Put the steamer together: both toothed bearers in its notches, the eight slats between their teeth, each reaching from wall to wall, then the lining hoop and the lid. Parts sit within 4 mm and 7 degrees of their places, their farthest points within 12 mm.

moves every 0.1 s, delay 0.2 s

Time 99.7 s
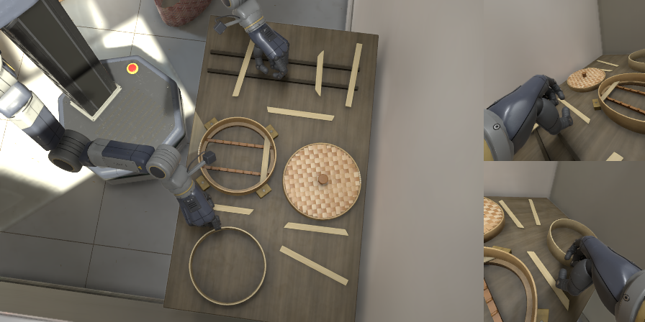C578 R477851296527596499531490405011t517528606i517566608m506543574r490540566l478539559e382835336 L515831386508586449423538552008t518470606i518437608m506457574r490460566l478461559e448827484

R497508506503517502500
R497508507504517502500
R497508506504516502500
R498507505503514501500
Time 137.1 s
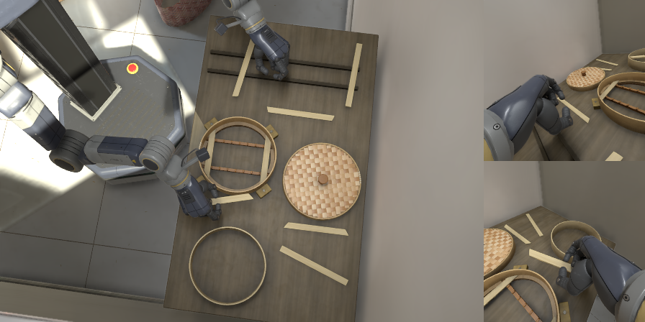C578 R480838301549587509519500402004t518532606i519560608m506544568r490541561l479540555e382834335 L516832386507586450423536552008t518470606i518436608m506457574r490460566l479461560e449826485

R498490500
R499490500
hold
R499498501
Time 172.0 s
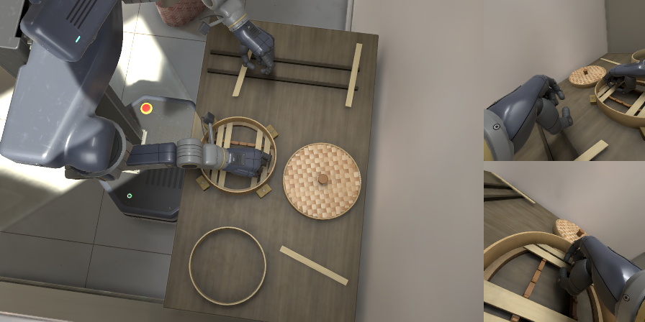C578 R506861334533594507594468489008t518530606i519562608m506544569r490541561l479540555e388838328 L507831389513586450419538544008t518470606i518436608m506457574r490460566l479461560e427816481

Rr500499503l500498503
Rt499500500m500500503r500499503
Rr500500502l500500502
Rm500500502r500500502
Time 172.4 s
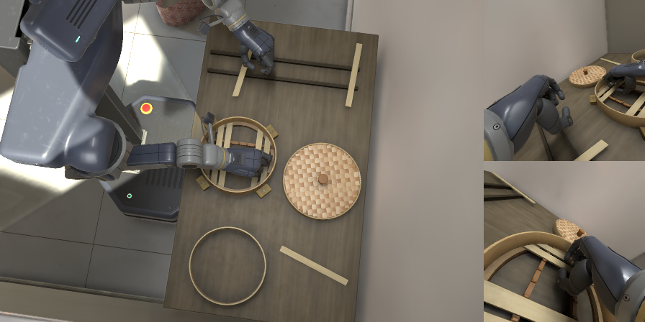C578 R506861334533594507594468489008t518530606i518563608m506544572r490540564l478539558e388838328 L507831389513586450419538544008t518470606i518436608m506457574r490460566l479461560e427816481

R499499499l501500501 L499500500t500502500i499498500
R499496498501500500500 L498502502501499501500e499496503
R498493496501499500500 L497506504502498503500e500493506
R496488489502497500500 L494511507502497505500e499488508
R494483481503496499500 L493516510503496507500e498484510
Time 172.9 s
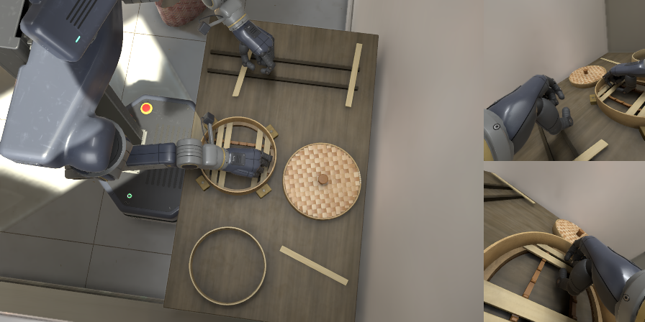C578 R506860333533594507594468489008t517530606i518564608m506544574r490540566l479539559e388838328 L507832390512587451418536544010t518471606i517435608m506457574r490460566l479461560e427814482

R491477473504494499500 L491521514505495509500e498480512
R489473465505492499500 L489526517506494511500e500477514
R488472460506491498500 L489528519506493512500e502476514
R487472457507490498500 L490528519505493512500e505476512
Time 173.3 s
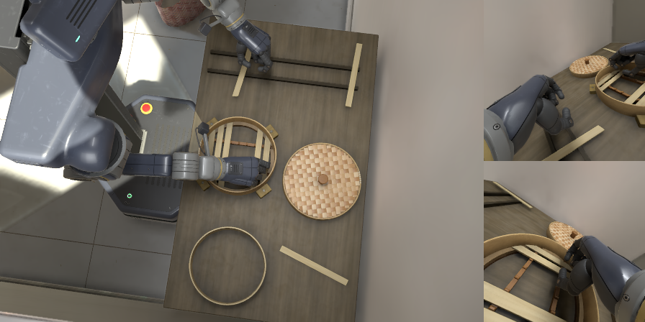C578 R502850322533593516594467496009t517530606i518564608m506544574r490540566l479539559e390839327 L502842396503591458410521539011t518472606i517434608m506457574r490460566l479461560e426806487

R487474454507489498500 L491524516504494511500e507479510
R487476452507489499500 L492519512503495508500e507483508
R486480452507489499500 L495513508503496506500e507489506
R486483453507489500500 L496508505502498504500e507492503
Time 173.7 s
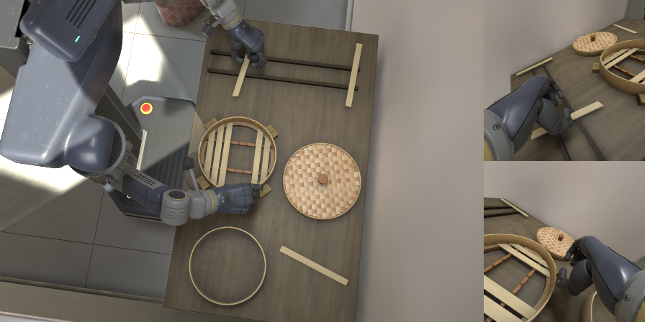C578 R498840305533590528593465506009t517530606i518564608m506544574r490540566l479539559e409845325 L499852403492592462405505532011t518472606i517434608m506457574r490460566l479461560e428797492

R488486459506491500500
R490489467505493500500
R493493477503495501500e520496475 L499499500
R495496486502497501500e507497482
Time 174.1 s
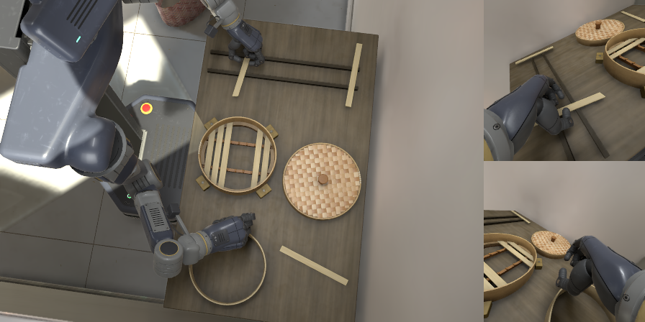C578 R493833287529587541591462516009t517530606i518564608m506544574r490540566l479539559e433845313 L497855405489593464404500529011t518472606i517434608m506457574r490460566l479461560e430795493

R497498493e502499491
hold
hold
hold
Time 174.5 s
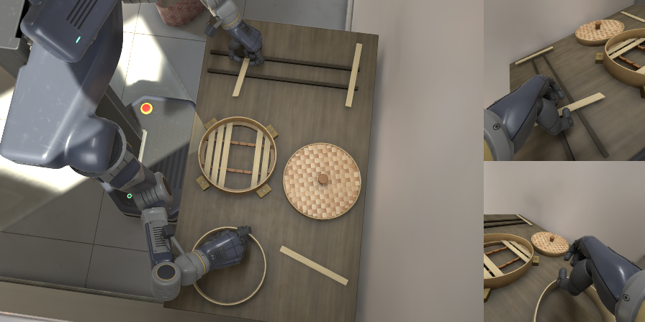C578 R491831282527586544591462518009t517530606i518564608m506544574r490540566l479539559e435844308 L497855405489593464404500529011t518472606i517434608m506457574r490460566l479461560e430795493

hold
hold
R499500501
hold
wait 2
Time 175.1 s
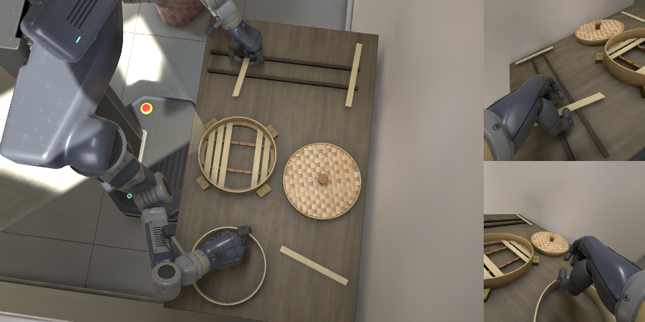C578 R491831282526586544591463518009t517530606i518564608m506544574r490540566l479539559e434844308 L497855405489593464404500529011t518472606i517434608m506457574r490460566l479461560e430795493

L499503500e502498501
L499506500e505497501
L499510500e506498501
L499514500e504502500
L499513500e501506498
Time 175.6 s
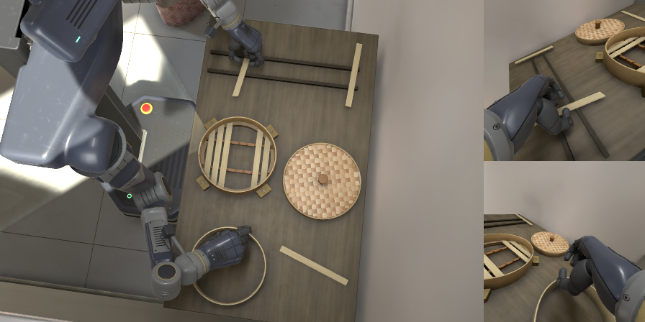C578 R491831282526586544591463518009t517530606i518564608m506544574r490540566l479539559e434844308 L497857405489593464404500529011t518472606i517434608m506457574r490460566l479461560e432794493

L499510500
L499507500
L499504500
hold
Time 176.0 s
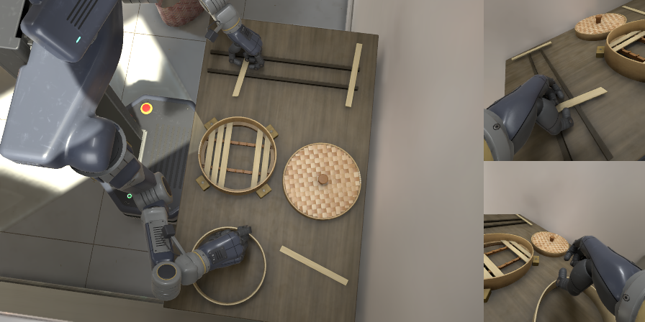C578 R491831282526586544591463518009t517530606i518564608m506544574r490540566l479539559e435844308 L497863405489593464404500529011t518472606i517434608m506457574r490460566l479461560e432796492

hold
Lt500496500i501504500
Lt500495500i501505500
Li501505500
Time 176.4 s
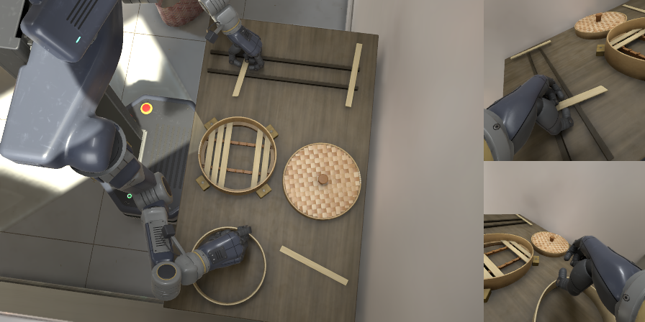C578 R491831282526586544591463518009t517530606i518564608m506544574r490540566l479539559e435844308 L497863405489593464404500529008t518470606i518436608m506457574r490460566l479461560e431797492

L500500500i500505500
Li500503500
Lt500501499i500502499m500500499r500500499l500500499
Lm500500497r500500497l500500497
Lt500498499i501503499
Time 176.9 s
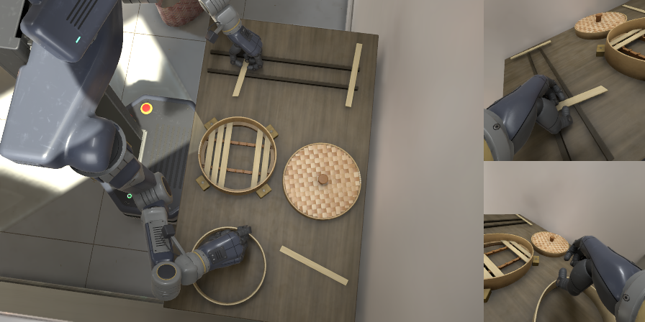C578 R491831282526586544591463518009t517530606i518564608m506544574r490540566l479539559e435844308 L498863405489593464404500529005t518469606i518440608m506457573r490460565l479461559e432797492

Lm500500497r500500497
Lm500500497l500499498
Lr499499498
L499499500
L499496500i500503498l500500499
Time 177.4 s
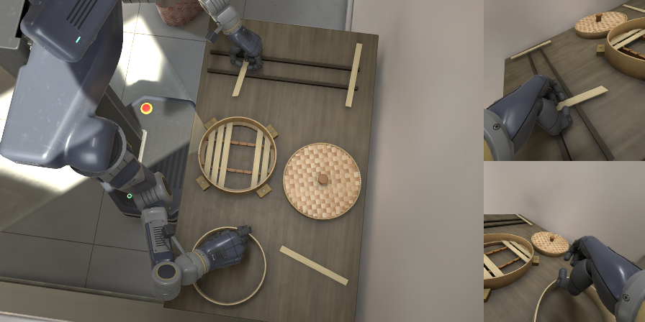C578 R491831282526586544591463518009t517530606i518564608m506544574r490540566l479539559e435844308 L498863405489593464404500529004t518468606i519440608m506457569r491460562l479460556e432797492

L499492498
L499486494499499499500
L499481489499498498500e500504499
L499476480499498496500e506511496
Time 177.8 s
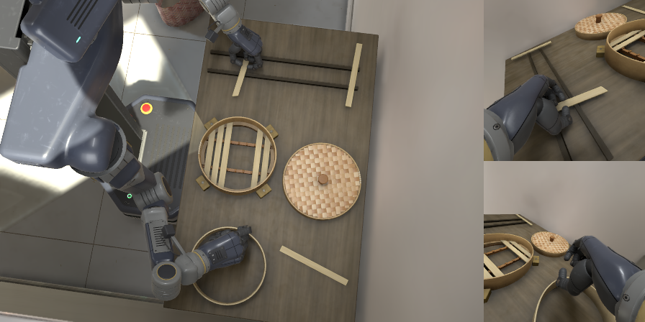C578 R491831282526586544591463518009t517530606i518564608m506544574r490540566l479539559e435844308 L498861405489593464404500529004t518468607i518440608m506457569r490459561l478460555e431796492

L500472471499498495500
L500471464499498495500
L500472459499497495500
L500475456498497494500
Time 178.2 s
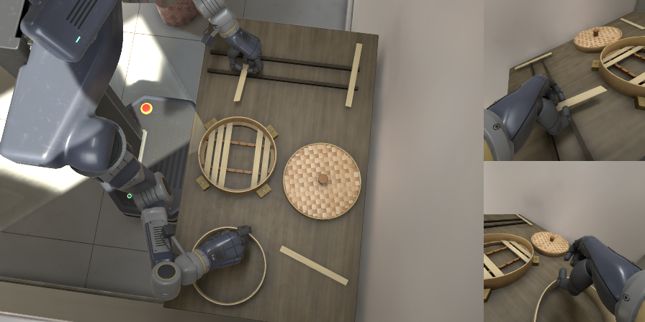C578 R491831282526586544591463518009t517530606i518564608m506544574r490540566l479539559e435844308 L498848392497592462404507526004t518468607i518440608m506457569r490459561l478460555e435807487

L500478454498497494500
L501485453499497494500
L500493452499497494500
L500502451499497494500
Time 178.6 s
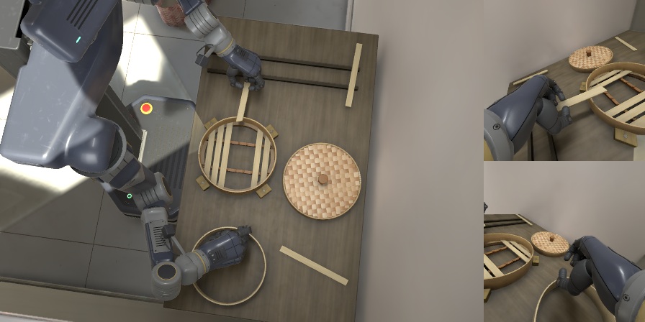C578 R491831282526586544591463518009t517530606i518564608m506544574r490540566l479539559e435844308 L499839372507591460404516521004t518468607i518440608m506457569r490459561l478460555e448830467

L500509451499497494500
L500513452498497494500
L500514455498497494500
L499513462499498495500
